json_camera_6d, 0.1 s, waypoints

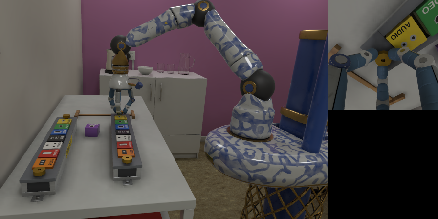R -175 5 1008, -6 96 29, -87 9 -48, 20, tips 0 -18 146, 15 8 146, -16 8 146. Base. Camera 1214, 6 -96 -28
{"arm": {"position": [-0.175, 0.005, 1.008], "rotation": [0.481, 0.280, -0.831, -0.875, 0.090, -0.477], "gripper": 0.020, "thumb": [0.000, -0.018, 0.146], "index": [0.015, 0.008, 0.146], "middle": [-0.016, 0.008, 0.146]}, "base": [0.000, 0.000, 0.000]}

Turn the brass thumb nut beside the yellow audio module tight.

{"arm": {"position": [-0.176, 0.003, 1.007], "rotation": [0.494, 0.273, -0.825, -0.868, 0.097, -0.487], "gripper": 0.005, "thumb": [0.000, -0.010, 0.143], "index": [0.005, 0.004, 0.142], "middle": [-0.008, 0.005, 0.143]}, "base": [0.000, 0.000, 0.000]}
